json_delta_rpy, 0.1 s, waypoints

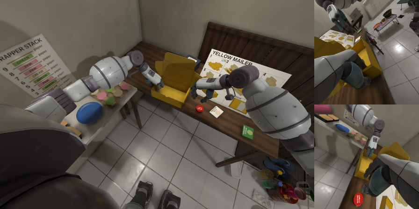R 588 -60 942, -1 1 -100, 32 95 0, 26, tips 22 35 154, 30 81 155, 6 81 154. L 660 233 838, 18 -3 -98, 8 100 -1, 6, tips 22 -46 152, 30 -71 153, 6 -74 153. Base. Camera 113 23 1522, 51 18 -84, 34 -94 0

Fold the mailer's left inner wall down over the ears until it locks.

{"right": {"position": {"x": 2.0, "y": -57.5, "z": -5.0}, "rotation": {"roll": -0.1, "pitch": 1.6, "yaw": -5.0}, "thumb": {"thumb_x": 0.2, "thumb_y": 0.1, "thumb_z": 0.0}, "index": {"index_x": 0.0, "index_y": -0.2, "index_z": -0.1}}, "left": {"position": {"x": 10.5, "y": 5.7, "z": -3.0}, "rotation": {"roll": -0.2, "pitch": 0.5, "yaw": -2.5}, "grip": 0.00, "thumb": {"thumb_x": 1.0, "thumb_y": -11.0, "thumb_z": -4.0}, "index": {"index_x": -0.1, "index_y": 6.0, "index_z": -2.3}, "middle": {"middle_x": 0.0, "middle_y": 4.0, "middle_z": -1.1}}, "base": {"forward": -0.1, "left": 0.0, "turn_left": 0.0}}
